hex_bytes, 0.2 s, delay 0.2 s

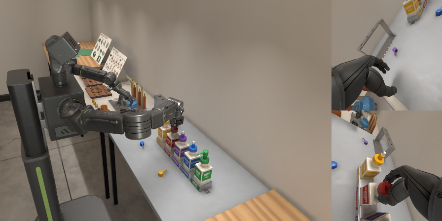R 67 676 1116, 0 100 -2, 23 2 97, 32, tips 12 17 104, 20 60 105, 5 62 105, -8 34 52, -17 33 47. L -240 739 1510, 0 100 0, -100 0 3, 45, tips 12 -11 104, 20 -68 105, 5 -68 106, -8 -34 55, -18 -33 50. Base. Camera 829, 2 45 89, 100 -4 0

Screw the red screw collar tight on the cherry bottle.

7FB7F48028067FFCFACAA80080080080080080080080080080080080080080080080080080080080080070F800800800800800800800800800800800800800800800800800800
